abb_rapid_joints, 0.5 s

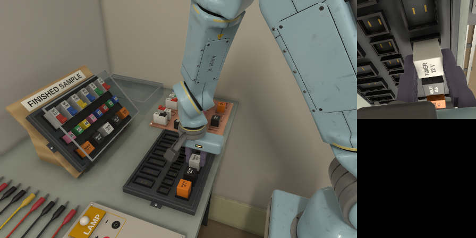R joints -7 30 -28 134 29 26 30, 402 -97 900, -1 -1 -100, -100 -3 1, 27. Torso joints 534. Base. Camera 265 350 1351, 30 -77 -57, -93 -37 1
MoveAbsJ [-7.3,30.3,-28.0,134.4,29.5,26.3,30.4], vmax, fine, tool0;
g_MoveTo 26.6;
Set_torso [533.7];
Set_base [0.0,0.0,0.0];

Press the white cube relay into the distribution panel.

MoveAbsJ [-5.7,31.4,-26.1,134.7,31.7,24.4,29.3], vmax, fine, tool0;
g_MoveTo 18.7;
Set_torso [531.5];
Set_base [0.0,-0.1,0.0];
